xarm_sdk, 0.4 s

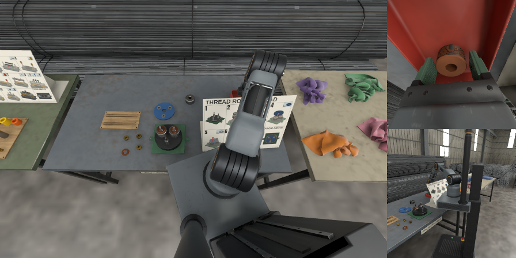R 462 -350 33, 0 0 -100, -94 35 0, 70. Base. Head -20 63. Camera 0 145 800, 43 -16 -89, -34 -94 0
arm.set_servo_cartesian([462.2, -350.4, 33.3, -180.0, 0.3, -110.3])
arm.set_gripper_position(630)
base.move(0.0, 0.0, 0.0)
head.move(-20.1, 62.7)

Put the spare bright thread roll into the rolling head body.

arm.set_servo_cartesian([462.7, -349.6, 49.1, -180.0, 0.3, -110.3])
base.move(-0.1, 0.0, 0.0)
head.move(-20.0, 62.6)
